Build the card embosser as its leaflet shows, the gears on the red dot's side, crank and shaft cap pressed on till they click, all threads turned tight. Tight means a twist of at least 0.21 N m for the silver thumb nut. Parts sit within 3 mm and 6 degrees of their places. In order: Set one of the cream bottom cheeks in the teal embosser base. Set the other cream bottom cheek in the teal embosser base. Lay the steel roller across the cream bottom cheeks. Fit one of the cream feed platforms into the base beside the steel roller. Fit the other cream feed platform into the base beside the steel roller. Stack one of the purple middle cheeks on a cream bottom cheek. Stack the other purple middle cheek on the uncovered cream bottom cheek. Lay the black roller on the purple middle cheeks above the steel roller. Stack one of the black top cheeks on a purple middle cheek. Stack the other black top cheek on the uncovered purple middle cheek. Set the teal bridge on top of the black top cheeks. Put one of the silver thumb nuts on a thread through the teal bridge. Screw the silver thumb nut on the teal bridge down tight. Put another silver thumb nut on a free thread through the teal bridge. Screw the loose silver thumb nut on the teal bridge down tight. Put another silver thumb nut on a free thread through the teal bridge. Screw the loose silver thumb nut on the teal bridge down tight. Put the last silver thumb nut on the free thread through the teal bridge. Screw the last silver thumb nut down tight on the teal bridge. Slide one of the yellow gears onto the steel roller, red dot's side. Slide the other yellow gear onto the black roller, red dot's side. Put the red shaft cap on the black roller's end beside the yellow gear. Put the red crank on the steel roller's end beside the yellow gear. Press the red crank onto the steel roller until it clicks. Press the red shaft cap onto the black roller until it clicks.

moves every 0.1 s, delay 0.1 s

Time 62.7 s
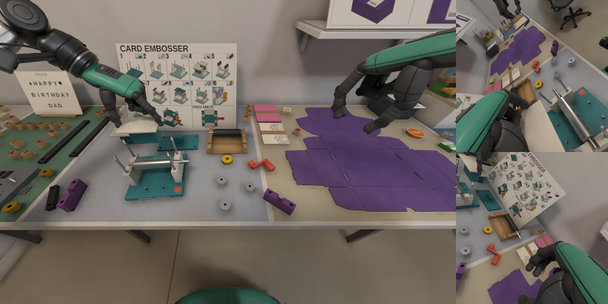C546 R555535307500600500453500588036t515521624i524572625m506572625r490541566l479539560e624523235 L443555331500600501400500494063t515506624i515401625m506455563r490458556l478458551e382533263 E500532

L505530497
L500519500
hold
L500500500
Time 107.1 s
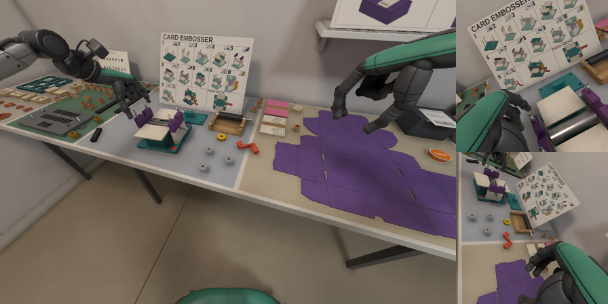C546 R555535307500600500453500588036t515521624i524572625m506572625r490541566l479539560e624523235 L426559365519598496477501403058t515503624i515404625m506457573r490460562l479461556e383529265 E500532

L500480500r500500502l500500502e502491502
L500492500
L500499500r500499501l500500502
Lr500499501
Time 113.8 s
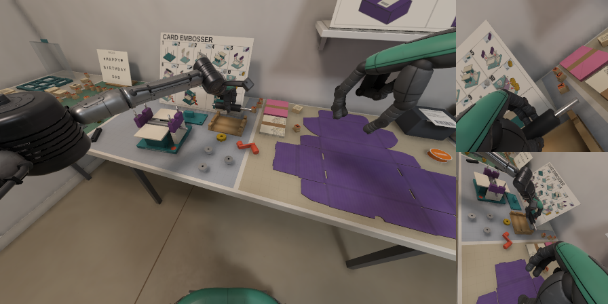C546 R555535307500600500453500588036t515521624i524572625m506572625r490541566l479539560e624523235 L500571386507597521469522407021t516470624i524434625m506434625r490459557l478459552e429531293 E500532

L458469485489498503500t503467485r500498499
L455473483489498503500
L454476481490499503500
L453478481490499503500
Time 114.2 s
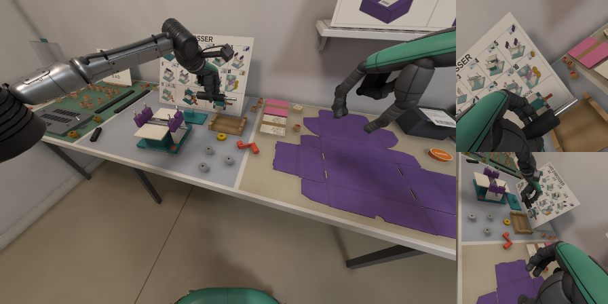C546 R555535307500600500453500588036t515521624i524572625m506572625r490541566l479539560e624523235 L485560380503600509471509405021t516470624i524434625m506434625r490457556l478459551e419523290 E500532

L452480481489498503500e475489486
L452482480489498502500e477489487
L452485479489498503500e478490486
L451490479489499503500
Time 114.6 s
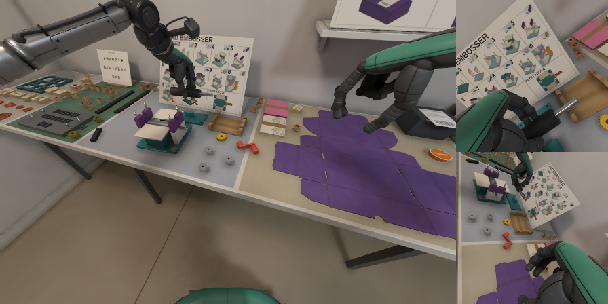C546 R555535307500600500453500588036t515521624i524572625m506572625r490541566l479539560e624523235 L466552372499600495473495404021t516469624i524434625m506434625r490457556l478459551e408519285 E500532

L453499479489499503500
L456512480488498503500
L467522485490498503500
L483527492
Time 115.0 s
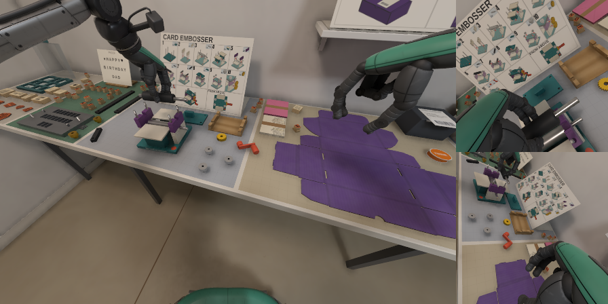C546 R555535307500600500453500588036t515521624i524572625m506572625r490541566l479539560e624523235 L444553362495597478477477405021t516469624i524434625m506434625r490457556l478459551e399519280 E500532

L495521497
L500510499
hold
hold
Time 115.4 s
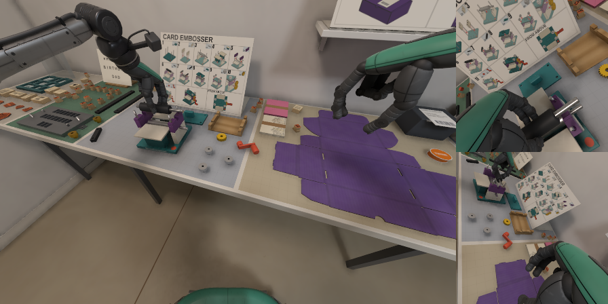C546 R555535307500600500453500588036t515521624i524572625m506572625r490541566l479539560e624523235 L442560361494597475477475406021t516469624i524434625m506434625r490457556l478459551e396522278 E500532

L500500500
L500502500
L500504500
L500505500
L500505500500501500500
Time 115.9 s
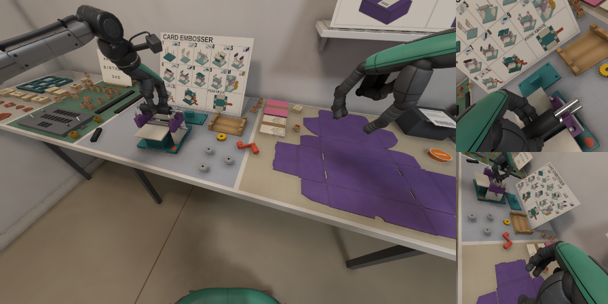C546 R555535307500600500453500588036t515521624i524572625m506572625r490541566l479539560e624523235 L442561361494597475477475406021t516469624i524434625m506434625r490457556l478459551e396523278 E500532

L500505500
L500504500
L500504500
L500504499
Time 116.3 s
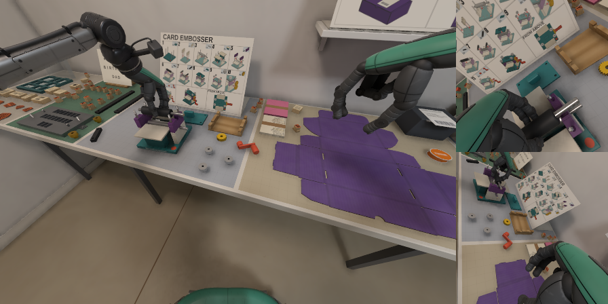C546 R555535307500600500453500588036t515521624i524572625m506572625r490541566l479539560e624523235 L442563361494597475476475406021t516469624i524434625m506434625r490457556l478459551e396524278 E500532

L500504499
L500503500
L500503500e500498500
L500504500
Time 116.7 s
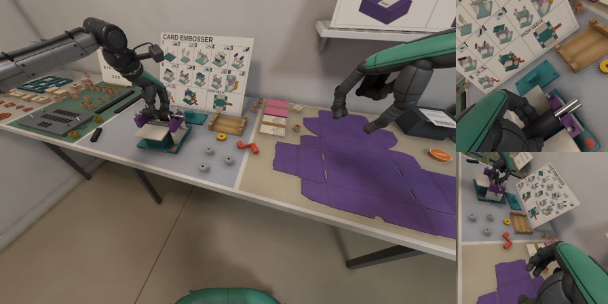C546 R555535307500600500453500588036t515521624i524572625m506572625r490541566l479539560e624523235 L442565361494597475477475406021t516469624i524434625m506434625r490457556l478459551e396525278 E500532

L500504499
L500504499
L500503500
hold
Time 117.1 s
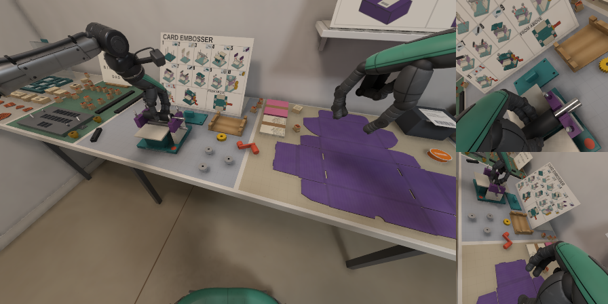C546 R555535307500600500453500588036t515521624i524572625m506572625r490541566l479539560e624523235 L442567361494597475476475406021t516469624i524434625m506434625r490457556l478459551e396525278 E500532

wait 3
Lt501475490i498513496m500514494
Lt500491498i499504499m500505499
Lt500501500i500499500m500499500
L500500499t500501500
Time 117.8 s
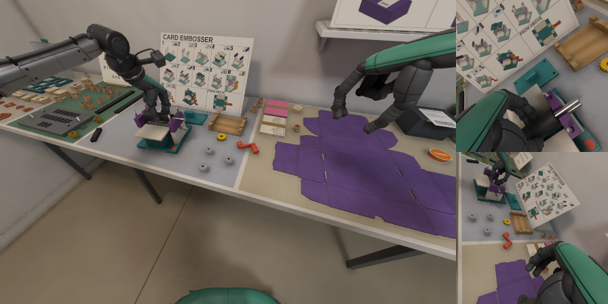C546 R555535307500600500453500588036t515521624i524572625m506572625r490541566l479539560e624523235 L442568361494597475476475406022t515471624i523433625m506434625r490457556l478459551e396525278 E500532

Lt500501500i500498500m500498500
Lt500501500i500498500m500498500
Lt500507500i500494500m500494500r500501501l500501501
Lt500507500m500495500r500501502l501502503
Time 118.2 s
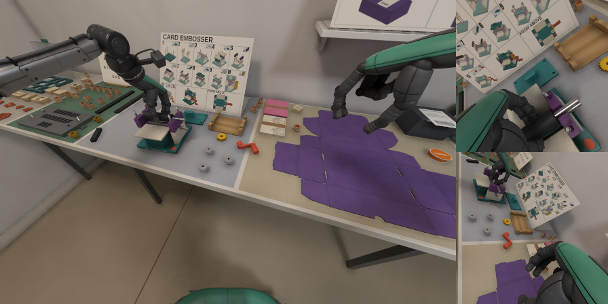C546 R555535307500600500453500588036t515521624i524572625m506572625r490541566l479539560e624523235 L442568361494597475476475406027t515473624i524431625m506431625r490457556l478459551e396525278 E500532

Lt500505500i500498500m500498500r500502506l501502505
Lr500501504
L500498500r500503504
L500490500r500501505l500500502
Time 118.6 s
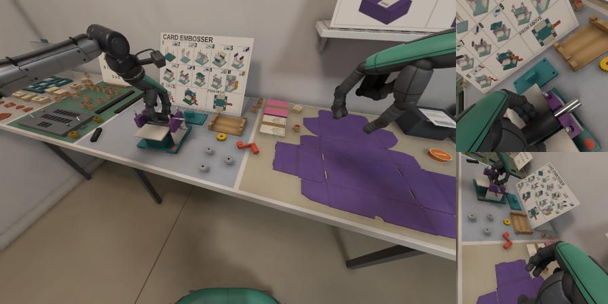C546 R555535307500600500453500588036t515521624i524572625m506572625r490541566l479539560e624523235 L442568361494597475476475406036t515479624i524427625m506428625r490459561l479461556e396525278 E500532

L500481500
L501472500l500500502
L501469500l500500502
L500472500r500500501
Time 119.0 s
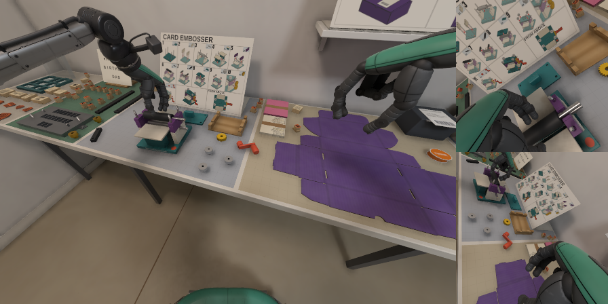C546 R555535307500600500453500588036t515521624i524572625m506572625r490541566l479539560e624523235 L442561361494597475476475406036t515479624i524428625m506428625r490460565l478461557e396523278 E500532

L500478500l500500502
L500487499
hold
hold
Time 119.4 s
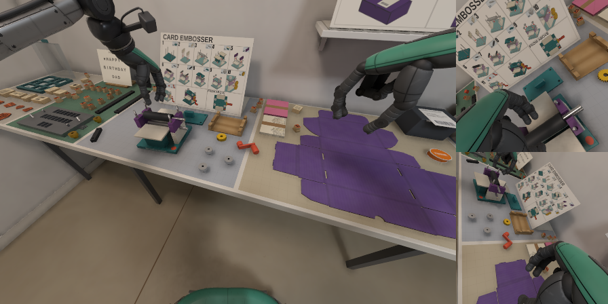C546 R555535307500600500453500588036t515521624i524572625m506572625r490541566l479539560e624523235 L442552361494597476477475406036t515479624i524428625m506428625r490460566l478461560e398520279 E500532

hold
hold
L500500500
hold
L500501500
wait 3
